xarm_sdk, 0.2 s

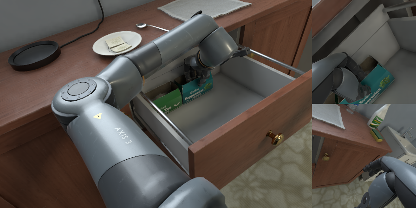R 676 -70 269, 0 0 -100, 100 0 0, 96, tips 17 -13 122, 29 106 123, 6 107 125, -18 107 121. L 665 276 69, 8 6 -99, -85 -51 -10, 0, tips 17 -37 123, 24 -54 125, 6 -52 124, -13 -48 121. Camera 64 254 519, 71 22 -67, 18 -97 -13
right.set_servo_cartesian([675.8, -69.6, 268.5, -180.0, 0.0, 90.0])
right.set_gripper_position(850)
right.move_thumb(16.8, -12.7, 121.9)
right.move_index(29.1, 106.0, 123.5)
right.move_middle(5.6, 107.0, 124.6)
right.move_ring(-18.0, 106.8, 121.1)
left.set_servo_cartesian([664.6, 276.2, 68.6, -174.3, 0.8, -58.8])
left.set_gripper_position(0)
left.move_thumb(17.0, -37.4, 123.3)
left.move_index(24.1, -53.8, 125.2)
left.move_middle(5.6, -51.7, 123.8)
left.move_ring(-12.7, -48.1, 120.5)

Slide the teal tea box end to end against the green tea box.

right.set_servo_cartesian([676.0, -69.6, 268.3, -180.0, 0.0, 90.0])
left.set_servo_cartesian([664.1, 277.3, 69.9, -174.2, 1.0, -58.0])
left.move_thumb(17.0, -36.3, 123.3)
left.move_index(24.1, -54.8, 125.2)
left.move_middle(5.6, -52.7, 123.8)
left.move_ring(-12.6, -48.9, 120.6)
